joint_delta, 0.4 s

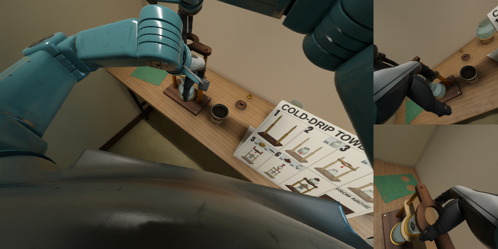R joints 107 -8 -93 62 67 -73 68, 583 110 1084, 1 3 -100, 99 11 1, 86, tips 15 -4 125, 21 98 127, 4 97 126. L joints 81 29 -71 131 49 -99 73, 412 50 1033, -1 0 -100, -96 29 1, 79, tips 15 0 125, 21 -93 125, 4 -93 125. Torso joints 316. Base. Camera 126 12 1350, 43 9 -90, 20 -98 0

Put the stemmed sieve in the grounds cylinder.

R489501495505490506508485t500519502i499494501m500492500 L500500500500500500500501t500500500i500500500m500500500 B500500500
